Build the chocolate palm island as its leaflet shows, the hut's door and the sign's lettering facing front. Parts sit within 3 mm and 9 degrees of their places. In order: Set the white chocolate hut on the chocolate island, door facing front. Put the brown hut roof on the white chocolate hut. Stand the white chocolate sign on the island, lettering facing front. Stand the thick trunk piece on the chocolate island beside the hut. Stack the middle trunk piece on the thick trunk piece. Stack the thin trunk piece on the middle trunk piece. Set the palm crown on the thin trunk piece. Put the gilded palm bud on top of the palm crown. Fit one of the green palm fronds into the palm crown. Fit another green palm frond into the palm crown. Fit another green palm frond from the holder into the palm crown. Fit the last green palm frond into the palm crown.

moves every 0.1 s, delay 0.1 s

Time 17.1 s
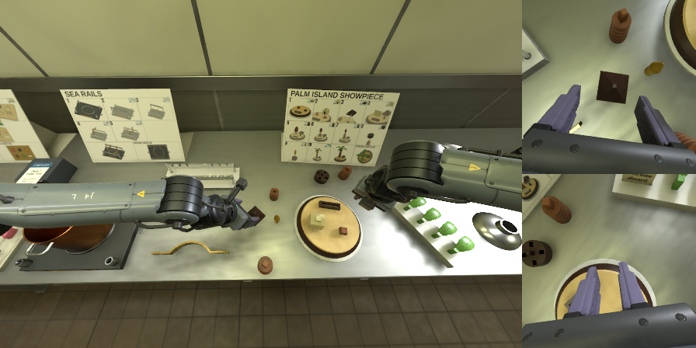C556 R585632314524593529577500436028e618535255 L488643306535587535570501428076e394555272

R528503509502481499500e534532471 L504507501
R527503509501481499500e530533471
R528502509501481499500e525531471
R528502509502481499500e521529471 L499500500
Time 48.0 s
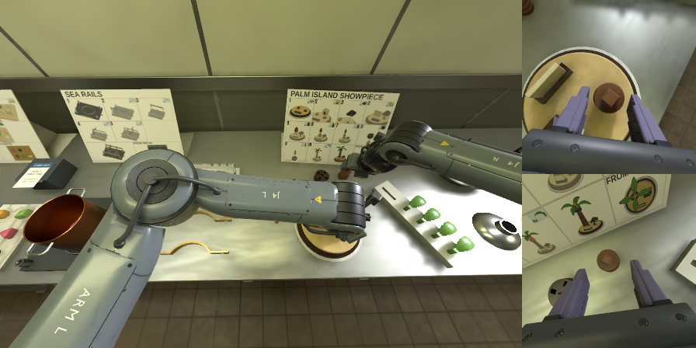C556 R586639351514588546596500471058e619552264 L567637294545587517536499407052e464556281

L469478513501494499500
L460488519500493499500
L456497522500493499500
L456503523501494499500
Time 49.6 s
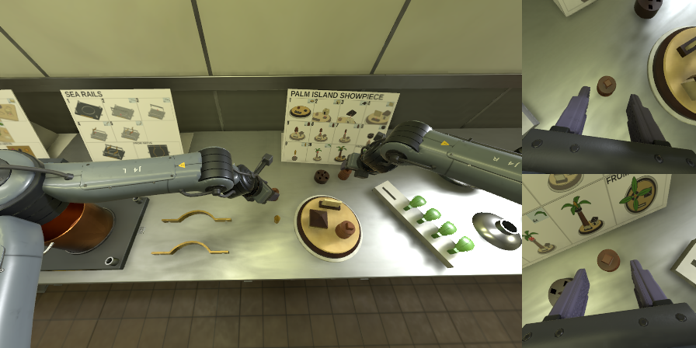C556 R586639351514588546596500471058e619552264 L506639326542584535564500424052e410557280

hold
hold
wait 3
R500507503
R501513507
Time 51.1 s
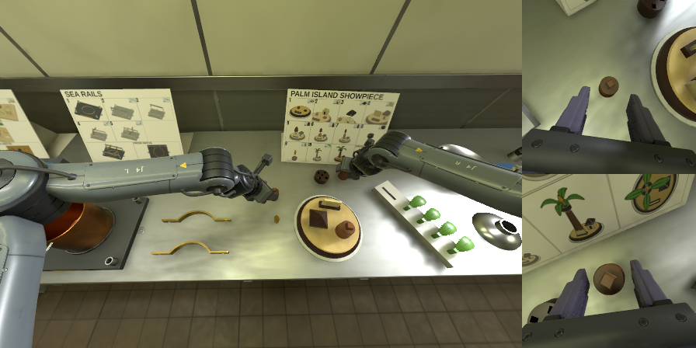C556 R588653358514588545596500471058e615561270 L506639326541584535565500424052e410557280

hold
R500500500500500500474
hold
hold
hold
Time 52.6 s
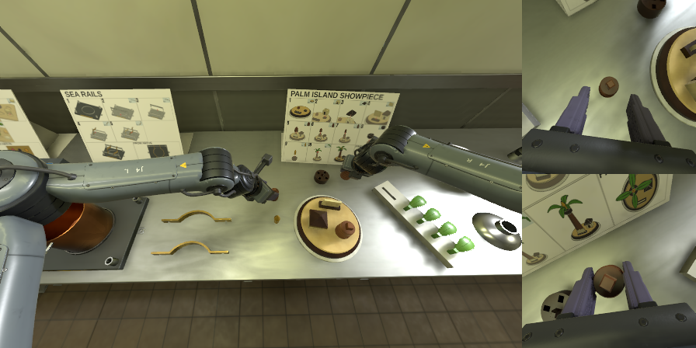C556 R587645352518588544592500462039e617557268 L506639326541584535565500424052e410557280

R487480457500515500500e498483497
R487482456499515500500e492476499
R486483456499515500500e485466500
R486483455499515500500e480459499
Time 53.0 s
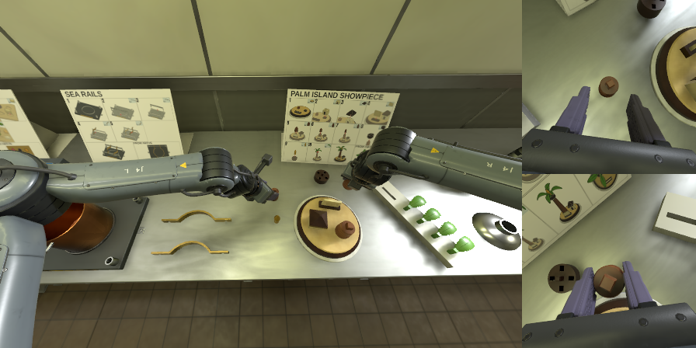C556 R582637337526588541583501445039e616549266 L506639326541584535565500424052e410557280

R487484454499514500500e476457497
R487484454499515499500e474458496
R487485454499515500500e472461494
R487486455499515500500e469461492
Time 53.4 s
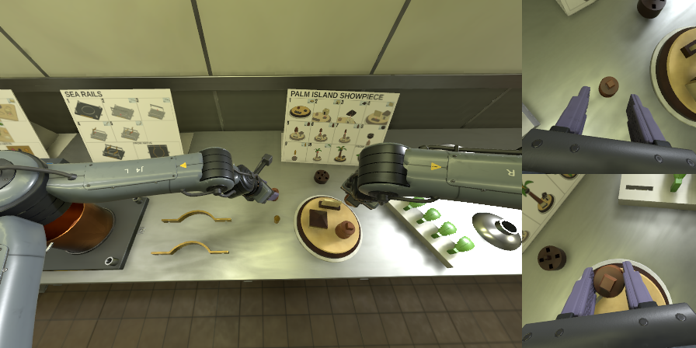C556 R575629315535587533567501426039e607532264 L506639326541584535565500424052e410558280

R489491461499515500500e470468494
R491497468498513500500e478483499
R494502479498510500500
R497505489499506500500
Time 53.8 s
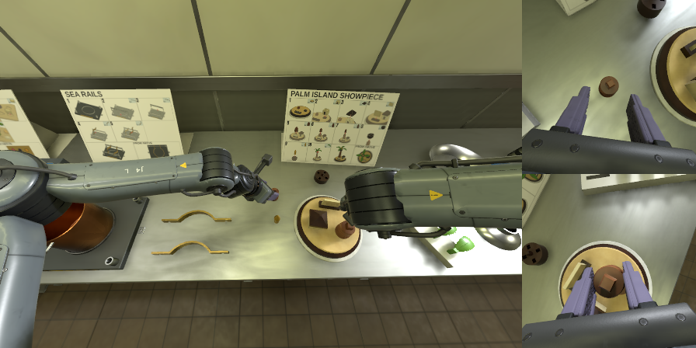C556 R570625298541588524550500414039e596519262 L506639326541584535565500424052e410557280

R499505495500503500500
hold
hold
hold
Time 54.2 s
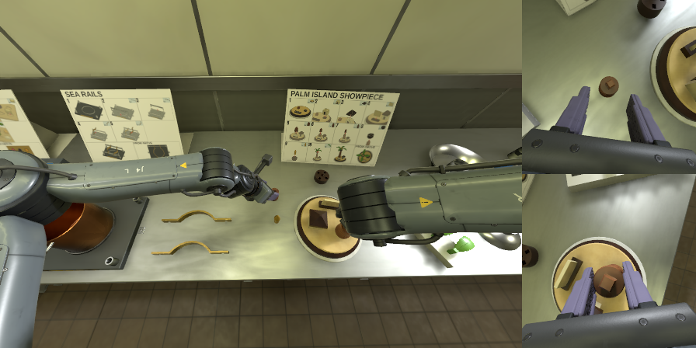C556 R570626295543588521545500411039e594520263 L506639326541584535565500424052e410557280

hold
R500501501
R500503501
R500505501
R500506500
R500506500
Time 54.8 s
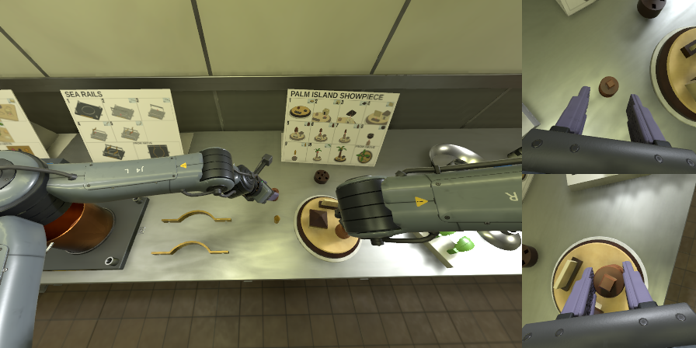C556 R570628295543588522545500411039e594520264 L506639326541584535565500424052e410557280

R500505500
R500505500
R500505500
R500505500
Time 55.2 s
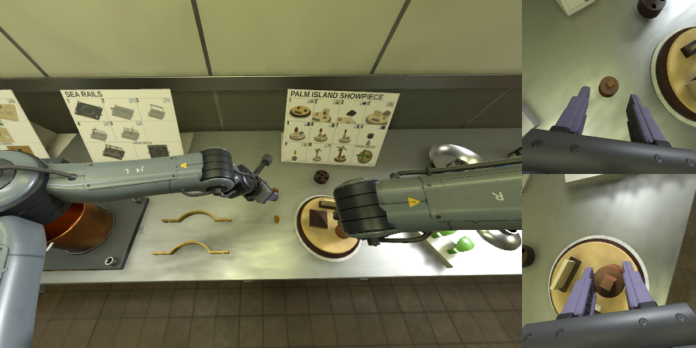C556 R570630295543588521545500411039e593522266 L506639326541584535565500424052e410557280

R500506500
R500505500
hold
R500500500
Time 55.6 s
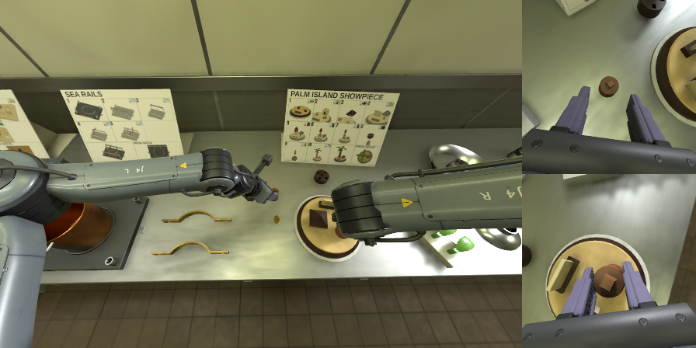C556 R570633295543588521545500411039e593523267 L506639326541584535565500424052e410557280

hold
hold
R500500500500500500511
hold
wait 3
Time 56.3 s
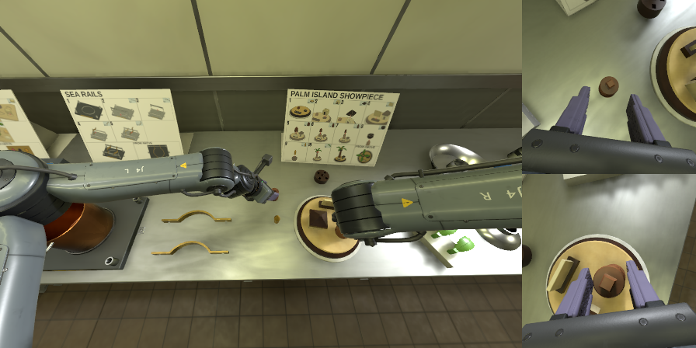C556 R570633295543588522545500411050e593523267 L506639326541584535565500424052e410557280

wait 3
R498493499
R495485498
R493479497e497485489
R494478497500498500500e495480485
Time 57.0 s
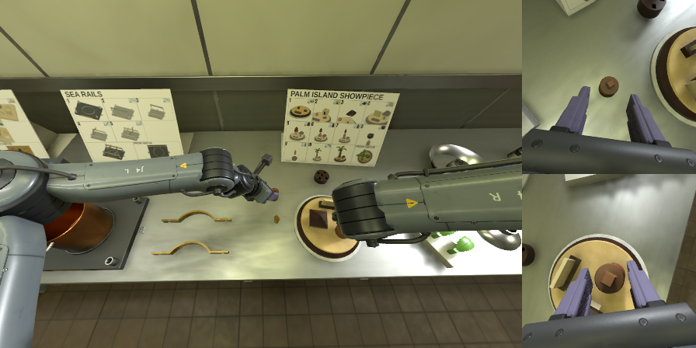C556 R569629295543588522545500411050e593522265 L506639326541584535565500424052e410557280

R499480500500493500500e502483482
R505482504499488500500
R512483509499485500500
R517485513500483500500
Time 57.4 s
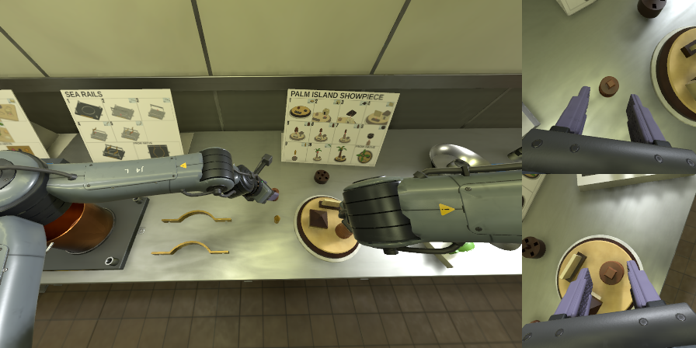C556 R568620295540588525554500416050e595515258 L506639326541584535565500424052e410558280

R522487515500482500500
R524488516500482500500
R526489517500482500500
R527489518500482500500e545529473
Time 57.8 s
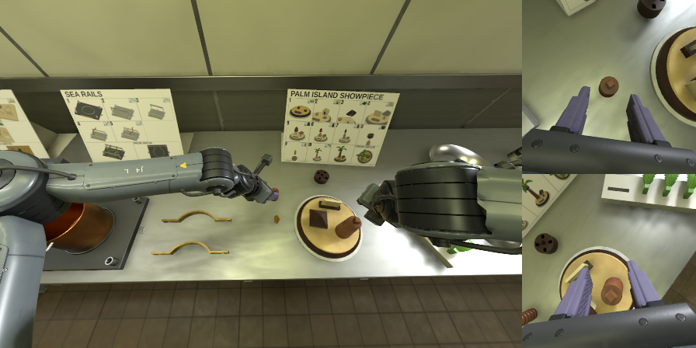C556 R577614301532588535574499433050e611517247 L506639326541584535565500424052e410557280

R528489517500482500500e545538474
R528490516500482500500e541541475
R528489515501482500500e535544476
R529490513500482500500e529544477
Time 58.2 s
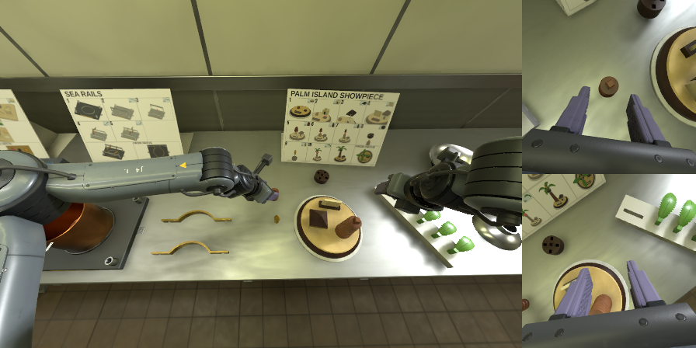C556 R589608308521589542590500455050e630531234 L507638326542584535564500423052e410556280

R529489512500482500500e522539479
R529488511500482500500e516534482
R529489509500482499500
R529489506500482499500
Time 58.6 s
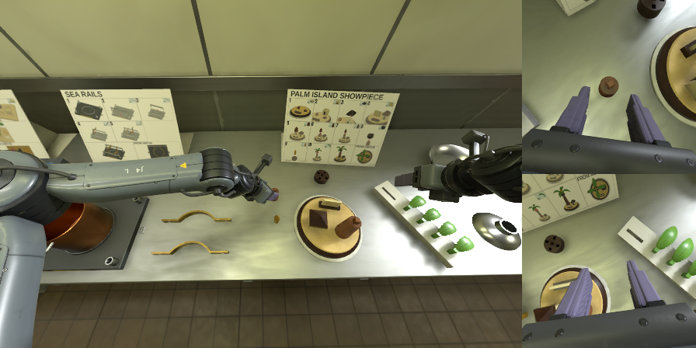C556 R602605314508589545598501482050e641550226 L506639326541584535565500424052e410558280

R529487504500482500500
R530486503500482500500
R530486501500482499500e503505490
R530487499500483499500e501497491
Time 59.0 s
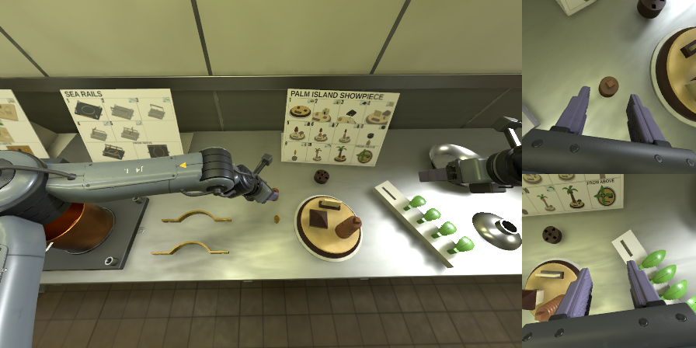C556 R615598315495589546600501509050e644557219 L507638326542584535564500423052e410556280

R527488499500485500500e500493493
R523489499500487500500e498488497
R517492499500490499500
R511495499500493499500
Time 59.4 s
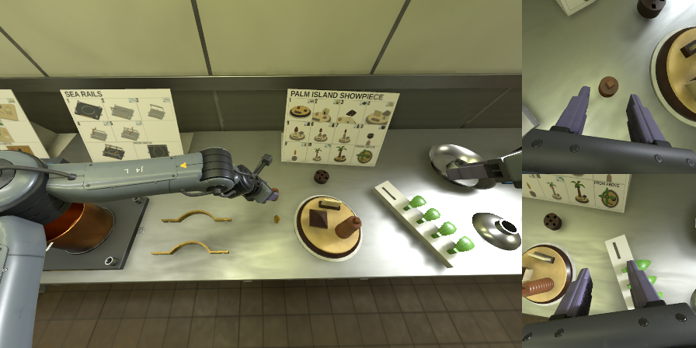C556 R627594316485589543595501532050e644555217 L506639326541584535565500424052e410557280

R505498499
hold
hold
hold
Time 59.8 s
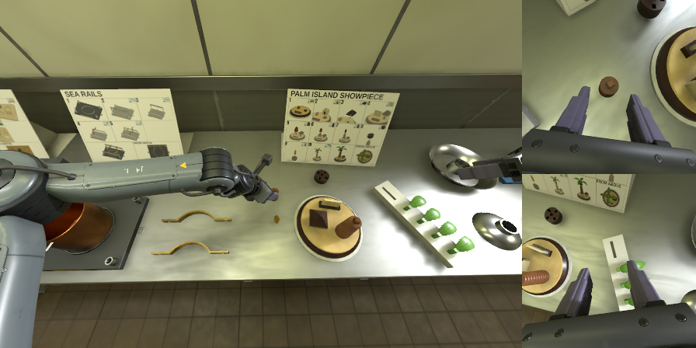C556 R630591314483589542593500538050e643553216 L507638326541584535564500423052e410556280

hold
L503506502
L506513504
L509519507
L511522509
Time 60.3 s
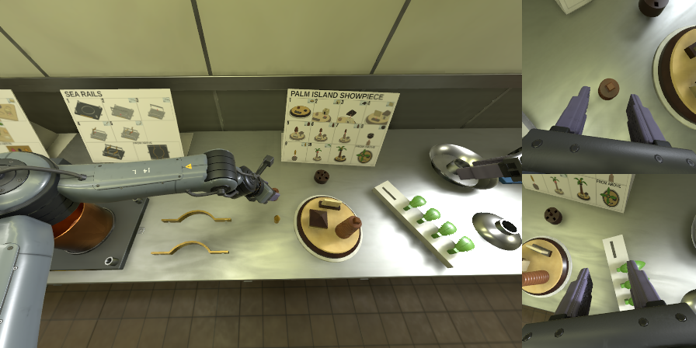C556 R630591314483589542593500537050e643552216 L508642327542584535564500423052e412558281

L510521509500499500500
L508517507
L506513505
L505510504
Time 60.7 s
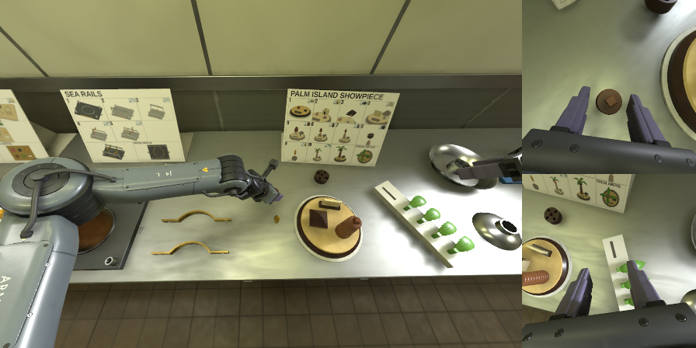C556 R630591314483589542593500537050e643552216 L512650330541584535565500424052e417564283

hold
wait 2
L500500500500500500474
hold
hold
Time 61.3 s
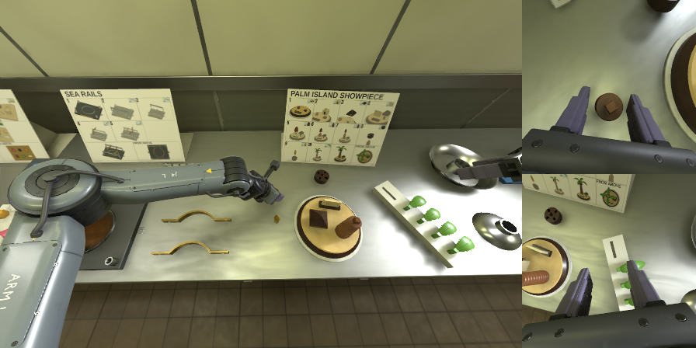C556 R630591314483589542593500537050e643552216 L513652331541584535565500424052e419566284

hold
hold
hold
hold
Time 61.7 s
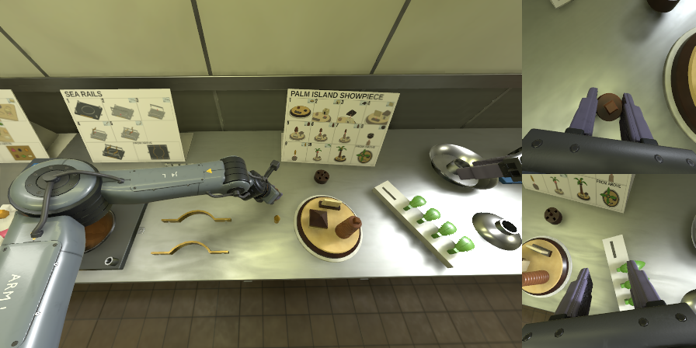C556 R630591314483589542593500537050e643552216 L513652331541584535565500424032e419566284

hold
L500492500
L501482499
L503472499
L505465497500501500500e500476497
L511459493
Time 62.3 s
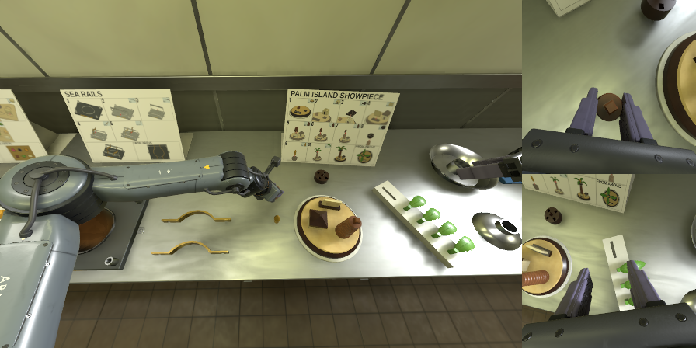C556 R630591314483589542593500537050e643553216 L514645331541584535565500424032e419562283

L518458488
L526463483
L532469480
L536476477500501500500
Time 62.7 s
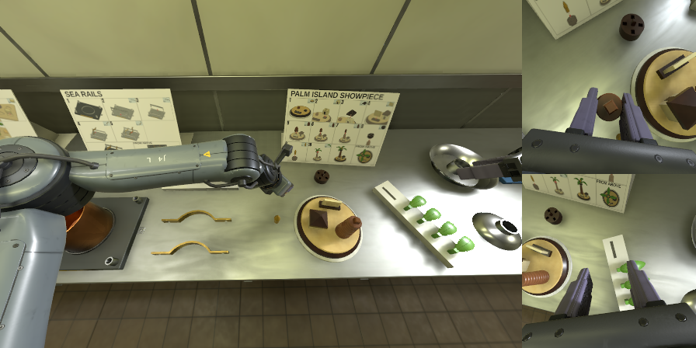C556 R630591314483589542593500537050e643553216 L522628326542584535564500423032e423551282

L539481475
L540484474
L540485475
L540486475500501500500
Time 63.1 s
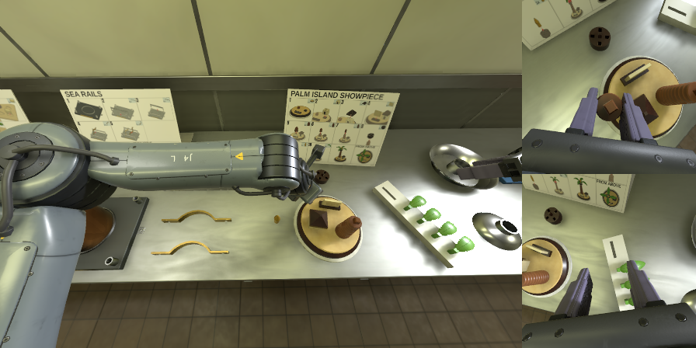C556 R630591314483589542593500537050e643552216 L538619315542584535564500423032e437546282

L540486474
L540486473e539488490
L539488474
L535492477
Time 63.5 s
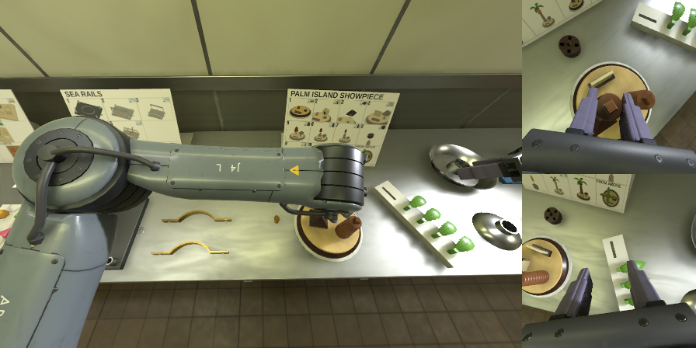C556 R630591314483589542593500537050e643552216 L556612304542584534563500422032e454541279

L530497481
L520502487500501500500
L511506493
L504505497
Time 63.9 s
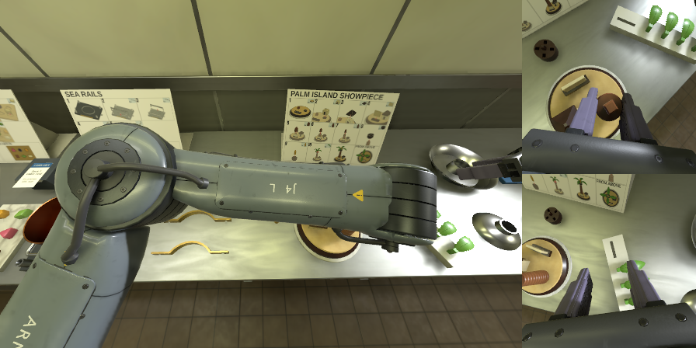C556 R630592315483589542593500538050e643554217 L569612296542584534563500422032e467542275

hold
hold
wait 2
L500501500
L500503499500499500500
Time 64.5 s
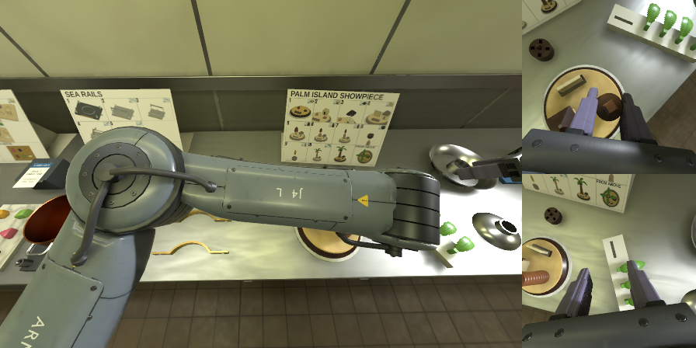C556 R630592316483589542593500538050e643554217 L570613296542584534563500422032e468542275

L499505499
L499505499
L500505500
L500506500
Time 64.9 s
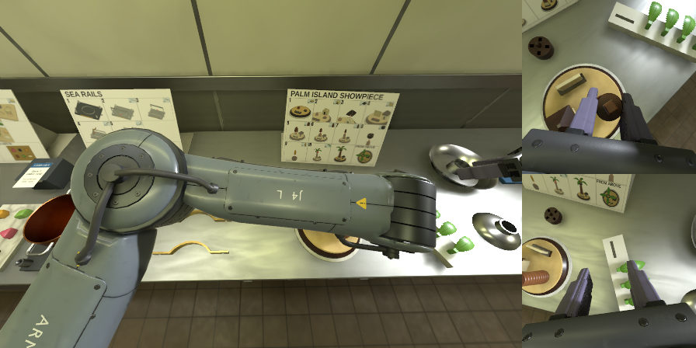C556 R630592316483589542593500538050e643554217 L569615295542584534563500423032e468543276

L500506500
L500505500
L500505500
L500506500
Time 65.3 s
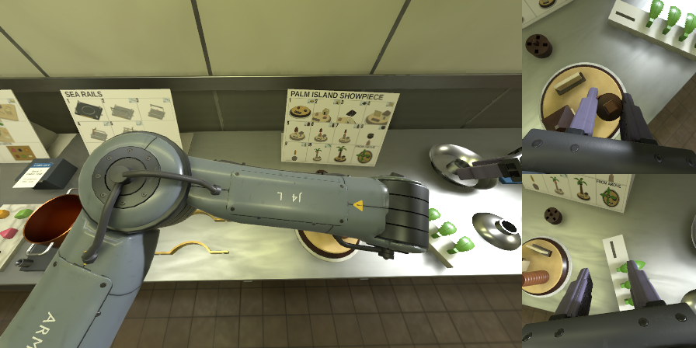C556 R630592316483589542593500538050e643554217 L569618295542584534563500423032e468545276

L500506500
hold
L500501500
hold
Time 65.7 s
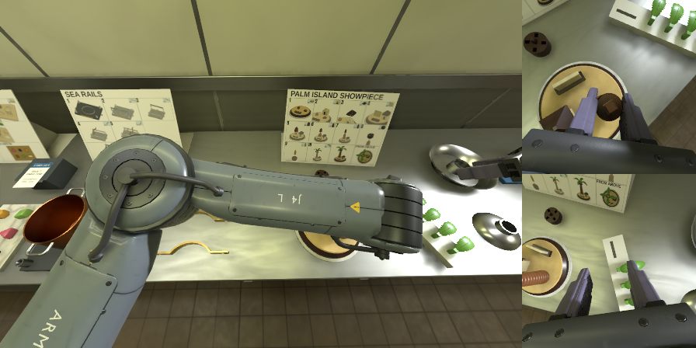C556 R630592316483589542593500538050e643554217 L569620295542584534563500423032e469546276

hold
L500500500500500500511
hold
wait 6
R494505503500500500528 L498493498
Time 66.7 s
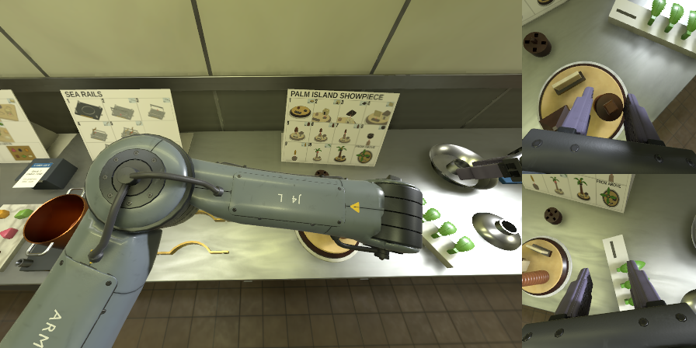C556 R630592316483589542593500538050e643554217 L569620295542584534563500423043e468546276

R486510506500501500500 L495485496
R478515510500502500500e500505507 L492479495
R472519513500502500500e499506512 L490477495500499500500
R466524515500502501500e498504514 L480478497499497500500
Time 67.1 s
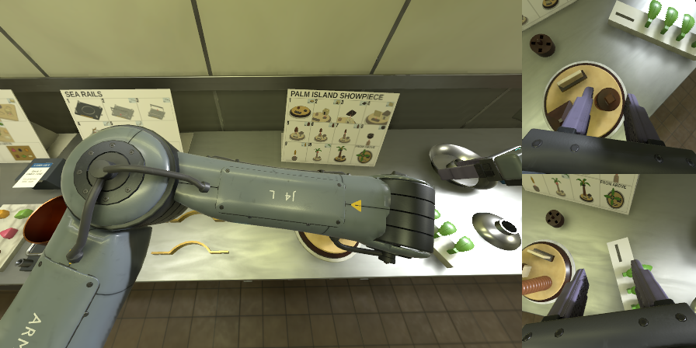C556 R623598319484589542593500536067e643554219 L567613293542584535563500423043e466542276

R463526516501503501500e497503515 L469480499499496501500
R461527517501503500500e496501518 L458484502499495501500
R461527517500503500500e494498522 L452488504499494501500
R461526517500503500500 L449491507499494501500
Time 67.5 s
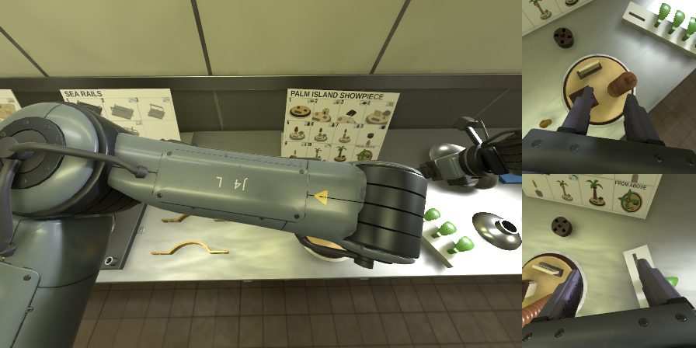C556 R607608325486589543595500532078e642554225 L552604292539585536568499427043e455536276

R462527517501503500500 L448494507499494501500
R462527517501503501500 L448495507499494501500e455495499
R462527517501503501500e486498531 L448495507499494501500e455492494
R462526518501503500500e484502534 L448495507499494501500e455486488
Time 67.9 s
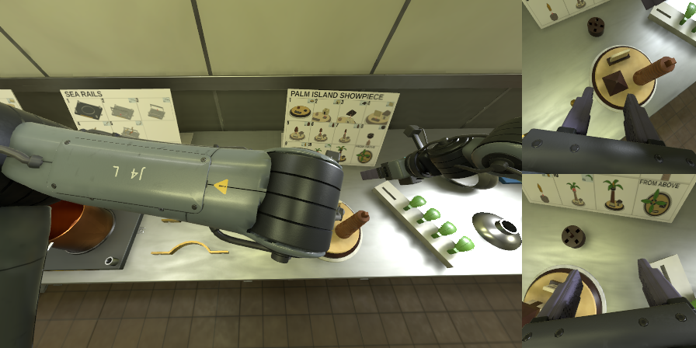C556 R589621333487589544596500527078e637552238 L529602296535585539575499434043e436535278

R462527517500503500500 L448495507499495501500e455488485
R463527517500502500500 L448494506499495501500
R465528517501502500500 L448494506499494501500
R469526516501503500500 L449494507499494501500e457496480
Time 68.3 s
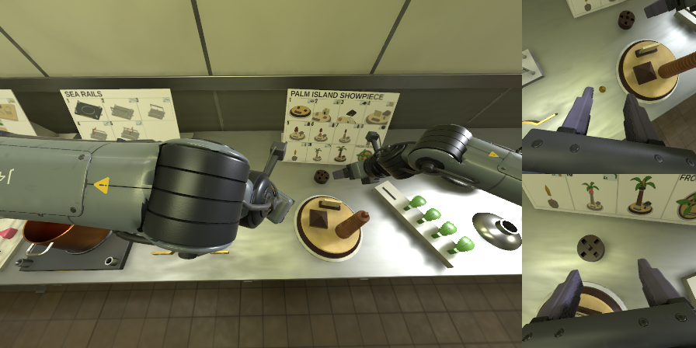C556 R573632340489589545597500523078e628552252 L506598298531586540580500440043e415530272

R476523514 L449495507499494501500e458492474
R485518511500502500500 L448495507499495501500e457498473
R493513508 L448495506499495501500
R497507504 L449494507499494501500
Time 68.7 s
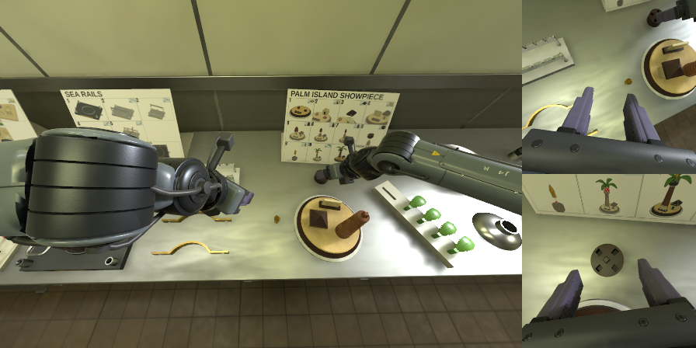C556 R563642347491589546598500520078e619555265 L483597302526587542585500447043e395530262

L449494507499494501500
L448494507499494501500e467503467
L448495506499494501500e470502465
L449494506499494501500e473509470
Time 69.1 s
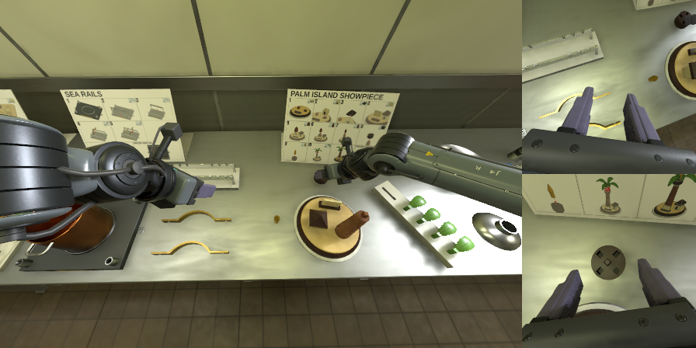C556 R563644347491588546598500520078e618556266 L461594305522588543589500455043e379534249

L449495507499494501500e476508470
L448495507499494501500e479507469
L449495507499494501500e482507471
L454497505499495500500e486509476
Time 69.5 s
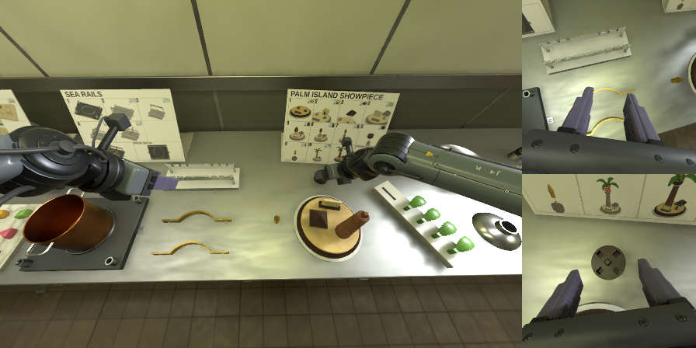C556 R563644347491588546598500520078e618556266 L438592307517588543593500463043e368537235

L461498505499495500500
L472502504499496501500
L483504502
L492503501500499501500
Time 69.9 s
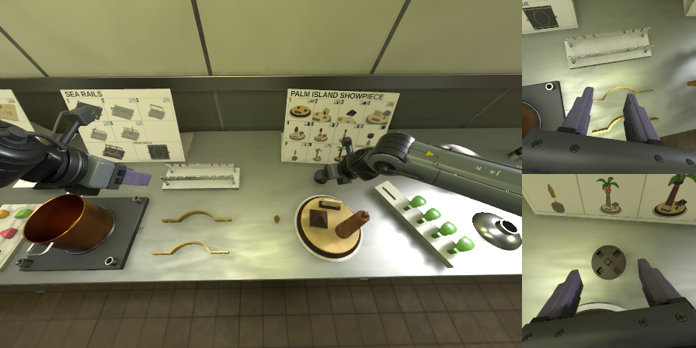C556 R563644347491588546598500520078e618556266 L423592309515589543595499469043e363542227

hold
L500500500500499500500
hold
hold
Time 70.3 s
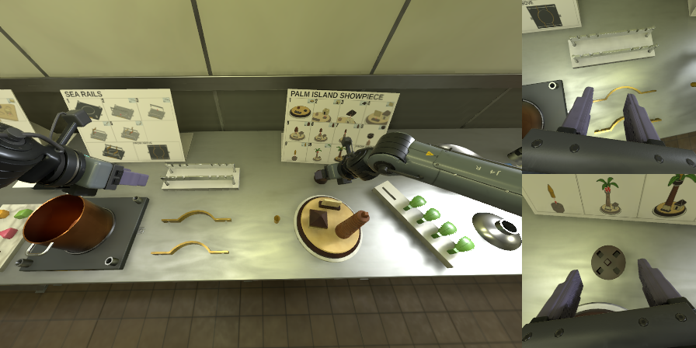C556 R563644347491588546598500520078e618556266 L421592309514589543595500470043e362543227

R499508504
R497516508
R497522511
R497522511
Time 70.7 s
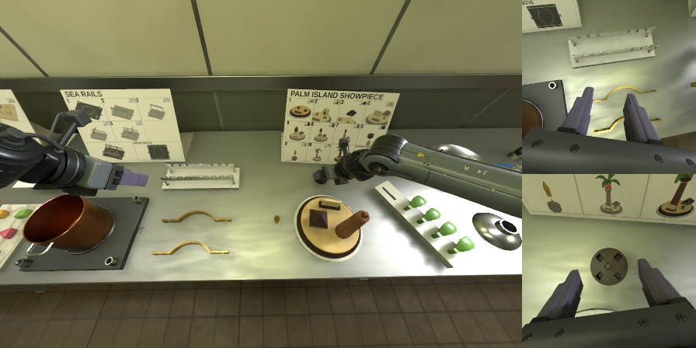C556 R562648350491589546598500520078e617558268 L421592309514589543595500470043e363543227

R498518509
R499513507
R500507504
hold
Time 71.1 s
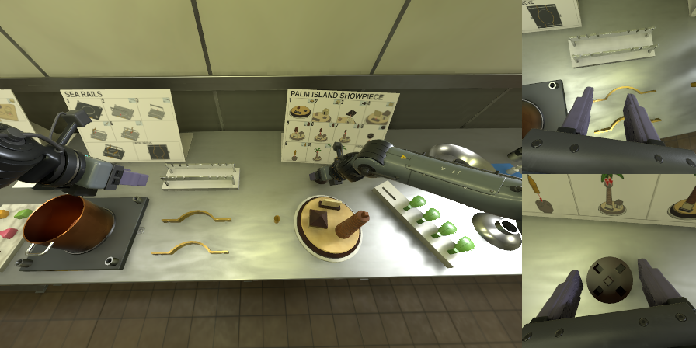C556 R561656353491589545598500520078e613562271 L421592309514589543595500470043e363543227

hold
R500499500501500500474
hold
hold
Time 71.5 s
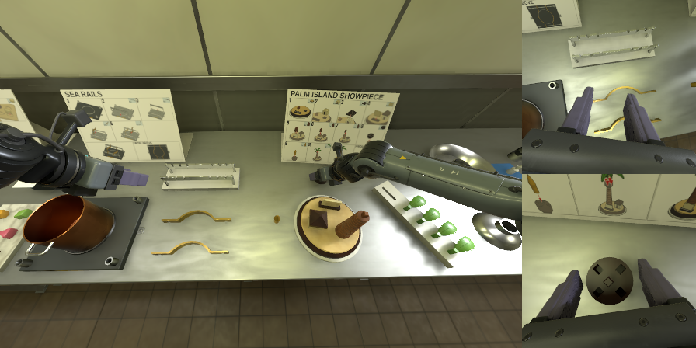C556 R561655353491588546598500520078e613562271 L421592309514589543595500470043e363543227

hold
hold
hold
hold
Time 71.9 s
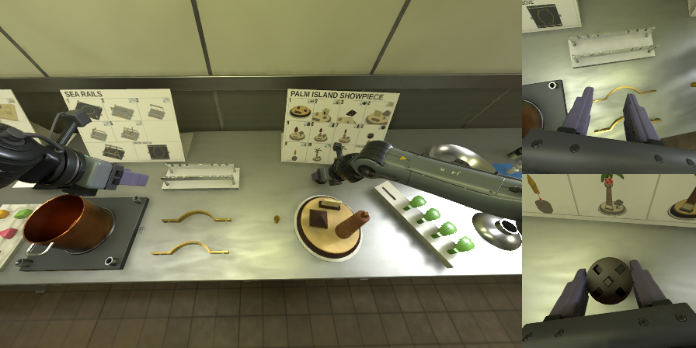C556 R561655353491588546598500520057e613562271 L421592309514589543595500470043e363543227

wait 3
R500493499
R500484497500498500500
R501474491500496500500e509485490
R502468483499494500500e514482484
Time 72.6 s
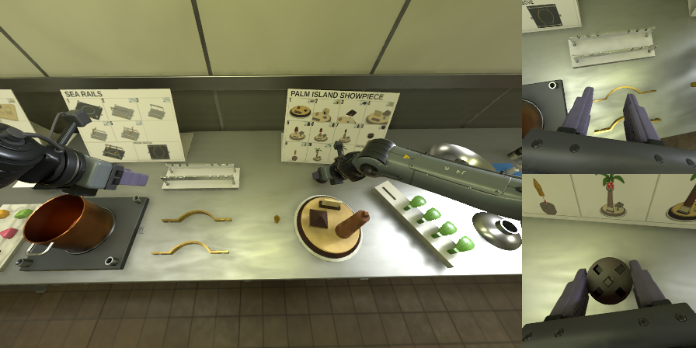C556 R562651352490588546598500521056e615560269 L422591309514589543595500469043e362542227

R502464476499492500500e519483478
R502464470500491500500e522484473
R502464466500491500500
R503464465499492500500
